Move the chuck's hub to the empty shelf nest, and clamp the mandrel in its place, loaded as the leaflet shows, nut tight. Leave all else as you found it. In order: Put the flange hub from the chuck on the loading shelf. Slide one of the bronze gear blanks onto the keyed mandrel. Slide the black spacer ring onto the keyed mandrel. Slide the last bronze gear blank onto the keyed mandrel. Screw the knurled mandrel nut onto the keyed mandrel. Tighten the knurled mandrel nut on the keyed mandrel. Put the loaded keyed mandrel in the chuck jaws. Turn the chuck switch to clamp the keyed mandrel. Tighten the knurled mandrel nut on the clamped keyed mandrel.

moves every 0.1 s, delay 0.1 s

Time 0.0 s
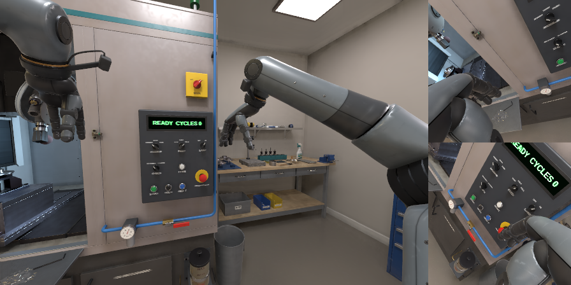C504 R520511367500600499440500580096t517487622i529606624m506607625r482607621e582517294 L415502335500600500561500421096t517513622i529394623m506393625r482393621e433511248 E463504

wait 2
Lr501511502
Lr504542495
Lr505564468
Lr504553450
Lr501526455
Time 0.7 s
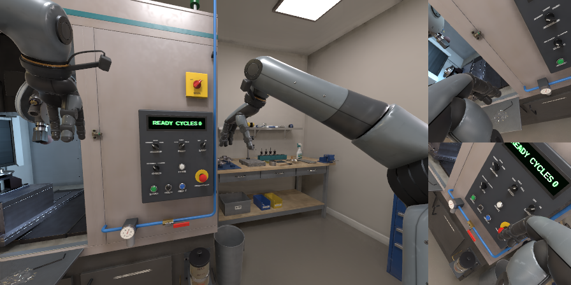C504 R520511367500600499440500580096t517487622i529606624m506607625r482607621e582517294 L415502335500600500561500421096t517513622i529394623m506393625r486435615e433511248 E463504

hold
Lr500501493
Lr500500495
R498509502i500498501m500499500r500495500 L502505507502500498500r500499496
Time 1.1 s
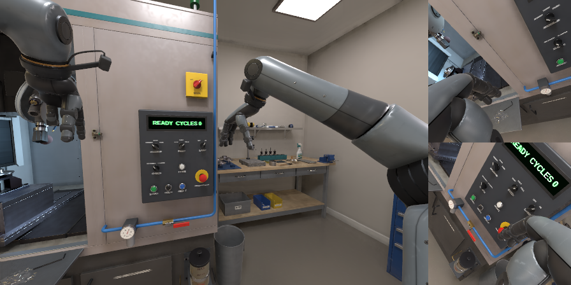C504 R520511367500600499440500580096t517487622i529606624m506607625r482607621e582517294 L415502335500600500561500421096t517513622i529394623m506393625r487460571e433511248 E463504

R494524505t500509502i500495501m500497500r501494500 L504513518504501496500
R491537509t500502501i500498501r500498500 L508523531507501492500
R489545511t500506501i499495500m500493500r500496500 L515532544511501487500
R489549509t500508500i499491500m500488500r501491500 L520537548513501483500
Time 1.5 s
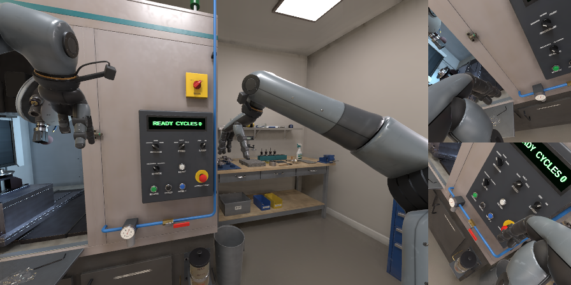C504 R518520369500600499440500580094t517493623i529602625m506605625r482602621e586522297 L418507343507600506560501420096t517513622i529394623m506393625r487460567e430514251 E463504

R489550506t500514500i499487500m500488500r501489500 L524538546514501479500
R489550504t500512500i499488500m500488500r501489500 L528537541514500475500
R489550502t500512500i499488500m500488500r501488500 L531535537513499471500t500499500m500501500
R490550500t500513500i499488500m500488500r501488500 L532531532512498469500i500501500
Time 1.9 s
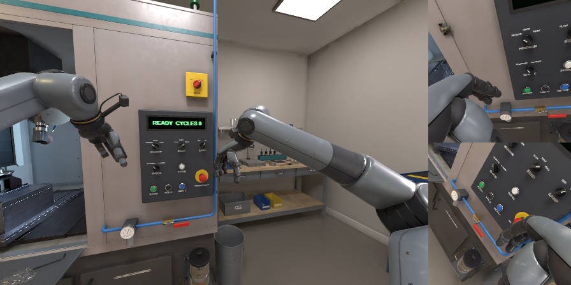C504 R512545372500600499440500580067t517505623i527588625m506590625r484590621e592547312 L431526365541587527560497420096t517513622i529394623m506393625r487460567e419532257 E463504

R491551499t500514500i499488500m500488500r501488500 L530526526510498468500
R492550496t500511500i499488500m500488500r501488500 L527520519509498467500
R493549493t500508500i500495500m500490500r501493500e507534498 L524515513507497466500t500498501i500501501m500502500
R493549492t500502500i500495500m500495500r500495500e508530495 L520511509505496466500t500500501i500500501m500501500
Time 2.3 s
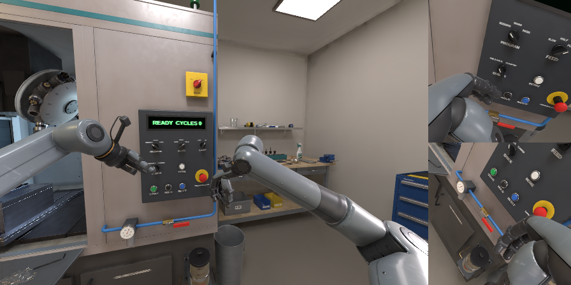C504 R508567371499600499440500580038t517520624i526573625m506575625r485575621e594566315 L446535376575554539557480420096t517512622i529395624m506394625r487460567e413549260 E463504

R494549491t500502500m500497500r500497500 L516509506504496466500
R494550489 L512507504503496466500t500501500m500499500
R494549487t500510498i500494499m500496499 L507504502502496466500t500499500m500501500
R495548485t500502500i500498500m500499500 L503503500500496466500m500499500
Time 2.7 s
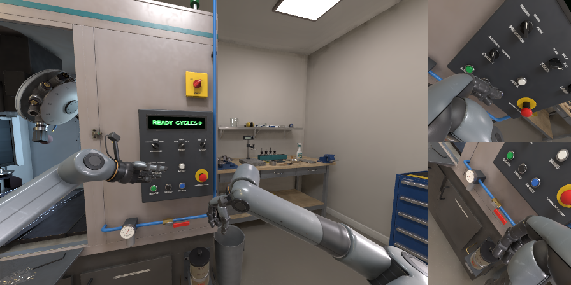C504 R506589366500600499440501580032t517522624i526570625m506570625r485571621e597578311 L453537379588509546545457422096t517512622i529397624m506395625r487460567e409565259 E463504

R496548483501500500500i500501500 L499502498500496467500m500501500
R497548482e509516483 L496502496499496467500m500499500
R497547481i500502500m500501500e509513483 L492502495499496467500i500499500m500501500
R497547479e508513484 L488503495499496467500
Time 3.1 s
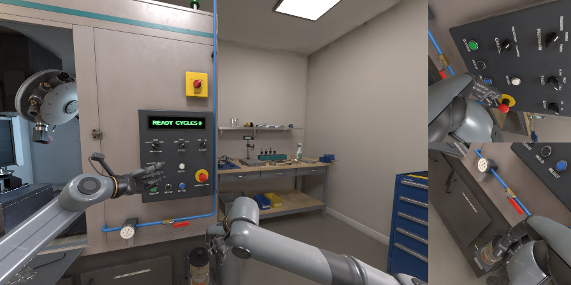C504 R504611359500600500440500580029t517524624i526570625m506570625r485571621e601586304 L452537379578466552522438425096t517511622i529397625m506395625r487460567e407579256 E463504

R498547478t500499500 L485505494498496467500
R499546478 L482505493497496467500
R499546478e499534478 L480507492497497467500
R499546478e496541474 L478509491497497467500
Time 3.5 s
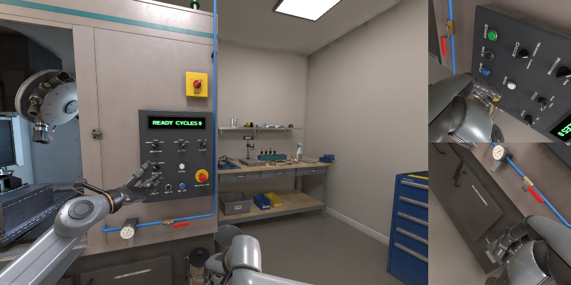C504 R503632349500600500440500580030t517524624i526570625m506570624r485571621e602596296 L443538376549435558493431428096t517511622i529396624m506396625r487460567e407592252 E463504

R498546477e498528476 L476511491497496467500t500499501
R499541480 L474513490497496467500
R499532484 L473515488497496467500
R499520490 L473518487497496468500t500501500
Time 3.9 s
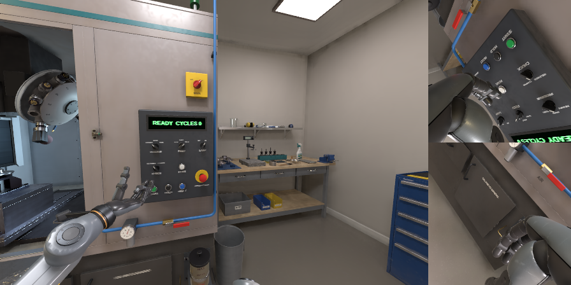C504 R503651340500600500440500580030t517523624i526570625m506570624r485571621e602605287 L431543372508423564463438430096t517509623i529396624m506396625r487460567e404599245 E463504

R500508496 L472520487497496467500i500501500m500501500e477492479
L472523486497496467500e479492479
L471526484497495467500e488502480
L472530483497495467500e495512481
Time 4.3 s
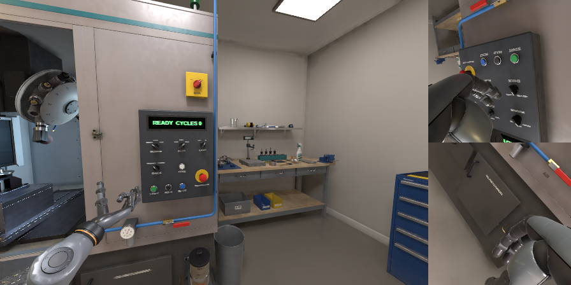C504 R502654338500600500440500580030t517523624i526570625m506570624r485571621e602606286 L417553366466433566441460430096t517510623i529397624m506396625r487460567e396597236 E463504

L474531482497494468500t500498500m500501500
L475533480498494468500t500499500
L476535479498493468500t500498500i500501500m500501500
L478536477498493468500t500501500i500500501
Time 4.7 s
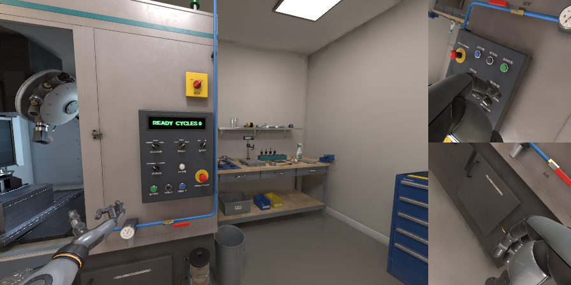C504 R502654338500600500440500580030t517523624i526570625m506570624r485571621e602606286 L404568358434462565434489426095t517509623i529397624m506397625r487460567e397606227 E463504

L480537475498492468500
L482539474498491468500
L484540472498491468500t500498500i500501500m500501500
L487541470499491468500t500499500m500501500
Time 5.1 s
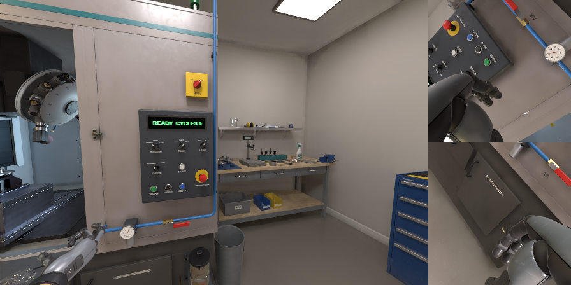C504 R502654338500600500440500580030t517523624i526570625m506570624r485571621e602606286 L396585348418497557443513419096t517510623i529397624m506397625r487460567e400614220 E463504

L490541469499490468500m500501500
L493541467498488469500m500499500e517520479
L496541465497488469500t500499500m500501500
L499540463497487469500t500500501m500499500
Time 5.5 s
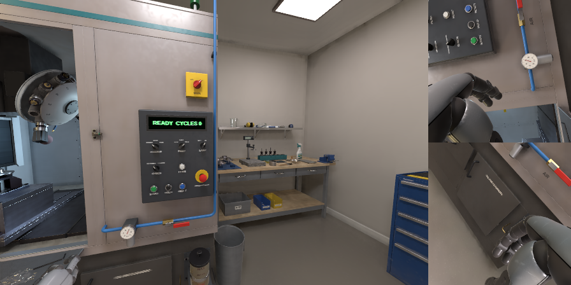C504 R502654338500600500440500580030t517523624i526570625m506570624r485571621e602606286 L391605334420540544468534412094t517509623i529398624m506398625r487460567e407624210 E463504

L502539462497486470500m500501500
L506538460497485471500m500499500
L508537458497485471500t500499500i500501500m500501500
L511535456496484471500
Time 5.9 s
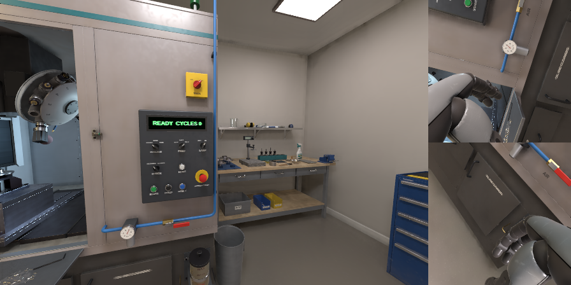C504 R502654338500600500440500580030t517523624i526570625m506570624r485571621e602606286 L393626313443578525508536407094t517508623i529398624m506398625r487460567e421635197 E463504

L514533455495483471500
L517530454494482472500
L519527453493481473500m500501500
L518521458494483477500m500501500
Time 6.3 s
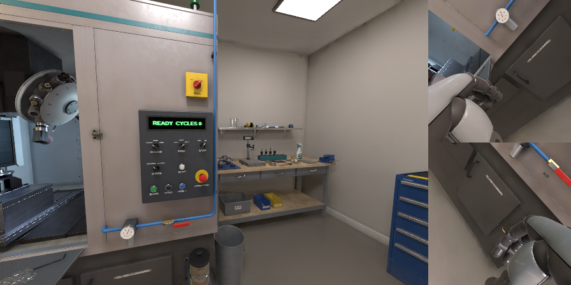C504 R502654338500600500440500580030t517523624i526570625m506570624r485571621e602606286 L400640295474596511540521411092t517507623i529399624m506399625r487460567e432639189 E463504

L515515467495487483500m500500501
L509508480496492490500m500499500
L503503493
hold
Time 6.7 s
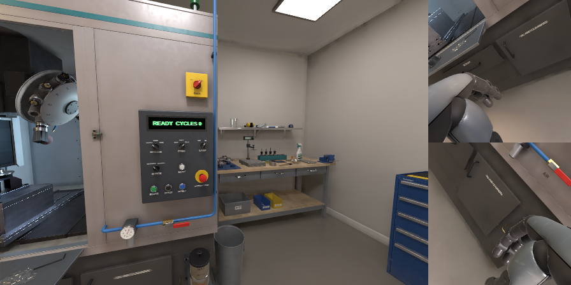C504 R502654338500600500440500580030t517523624i526570625m506570624r485571621e602606286 L407647280500600501560501420092t517507623i529399624m506399625r487460567e443641184 E463504

hold
L500499500
hold
hold
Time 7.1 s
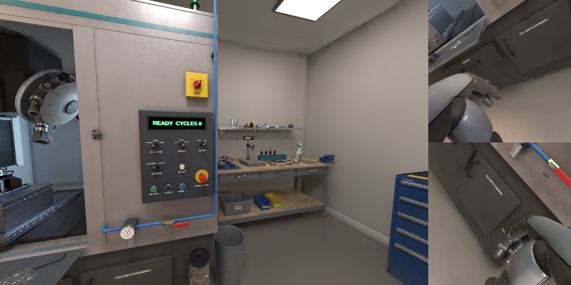C504 R502654338500600500440500580030t517523624i526570625m506570624r485571621e602606286 L407647280500600500560500420092t517507623i529399624m506398625r487460567e444641184 E463504

R500497500 L500497500e496497500
R500493500e500493501 L500493500e496493500
R500488499e500488501 L500488500e499488500
R500484499e499484500 L500484500e500483500
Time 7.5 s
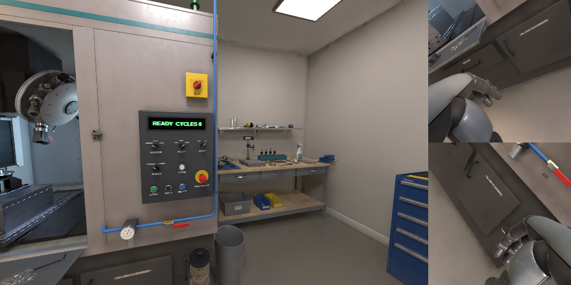C504 R502654338500600500440500580030t517523624i526570625m506570624r485571621e602606286 L407647280500600500560500420092t517507623i529399624m506398625r487460567e443641184 E463504

R500480500e500481500 L500480500e500480501
R500477500e500479501 L500477500e499480502
R500476500e500479502 L500476500e499480502
R500477500e500479501 L500477500e499480502
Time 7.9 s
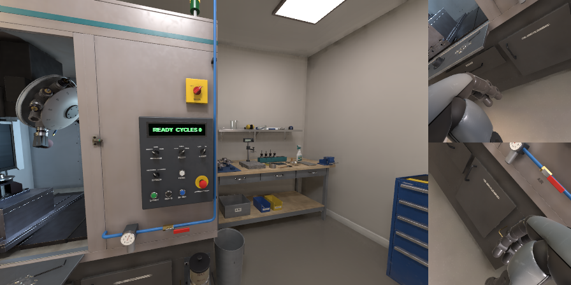C504 R502653338500600500440500580030t517523624i526570625m506570624r485571621e602606286 L407646280500600500560500420092t517507623i529399624m506398625r487460567e442641184 E463504

R500479500e500480501 L500479500e500480501
R500480500e500480501 L500480500e500480500
R500481500e500481500 L500481500e500480499
R500481500e500481500 L500481500e500480500
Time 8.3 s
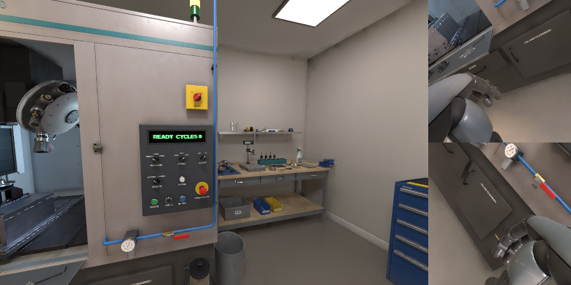C504 R502652338500600500440500580030t517523624i526570625m506570624r485571621e602604287 L407645280500600500560500420092t517507623i529399624m506398625r487460567e442640185 E463504

R500481500e500481500 L500481500e500480500
R500480500e500480500 L500480500e500480500
R500480500e500480500 L500480500e500480500
R500481500e500481500 L500481500e500480500
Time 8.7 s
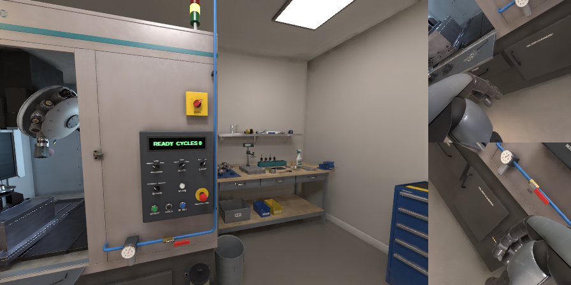C504 R502652338500600500440500580030t517523624i526570625m506570624r485571621e602605287 L407645280500600500560500420092t517507623i529399624m506398625r487460567e442641185 E463504

R500480500e500481500 L500480500e500480500
R500480500e500480500 L500481500e500480500
R500480500e500480500 L500480500e500480500
R500481500e500480500 L500481499e501480500
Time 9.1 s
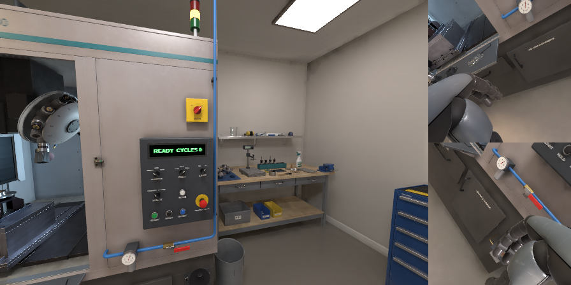C504 R502652338500600500440500580030t517523624i526570625m506570624r485571621e602605287 L407645280500600500560500420092t517507623i529399624m506398625r487460567e442641185 E463504

R500481500e500480500 L500481500e500480500
R500481500e500481500 L500481500e500480500
R500480500e500480500 L500479500e500480501
R500480500e500480500 L500480500e500480500
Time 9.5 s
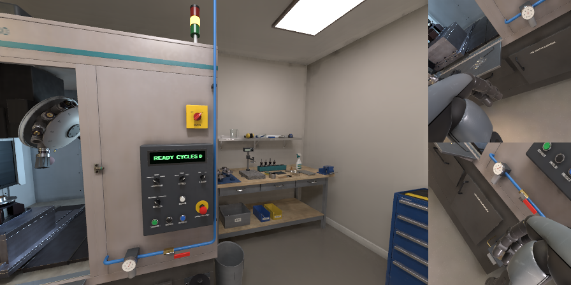C504 R502652338500600500440500580030t517523624i526570625m506570624r485571621e602605287 L407645280500600500560500420092t517507623i529399624m506398625r487460567e442641185 E463504

R500480499e500480500 L500480500e500480500
R500480499e500481500 L500480499e500480500
R500480500e500481500 L500480500e500480500
R500482500e499481500 L500482500e500480499
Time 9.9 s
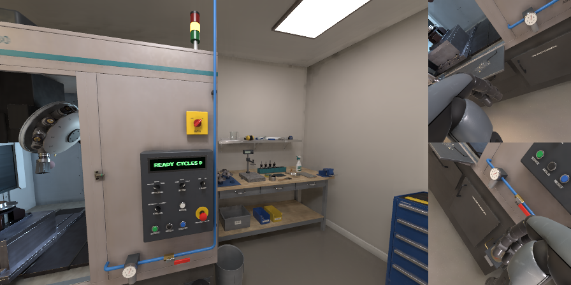C504 R502652338500600500440500580030t517523624i526570625m506570624r485571621e602604287 L407645280500600500560500420092t517507623i529399624m506398625r487460567e442640185 E463504

R500485500e499482499 L500485500e501480498
R500489500e499485499 L500489500e502483497
R500494500e500491500 L500494500e501490498
hold
